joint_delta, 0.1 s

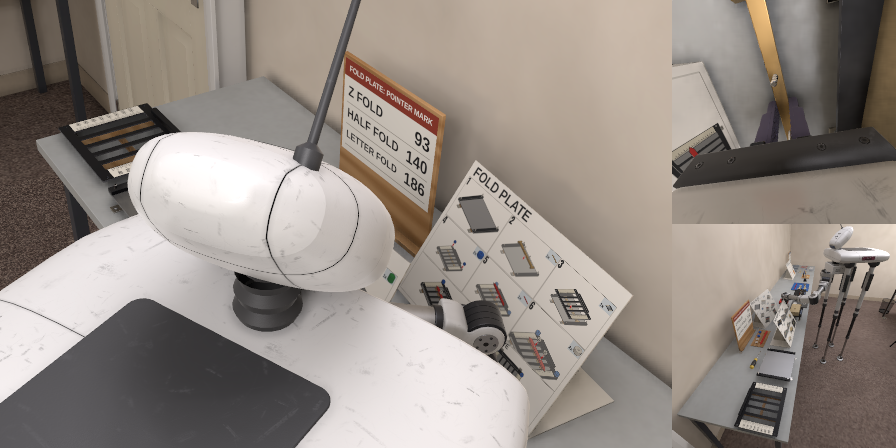R joints -56 79 103 108 104 81 -123, 700 0 794, 0 0 -100, -93 37 0, 16. Torso joints 676. Base. Camera -219 -296 1909, 68 42 -60, 54 -84 3

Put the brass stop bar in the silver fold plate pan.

R499508490507489508498485
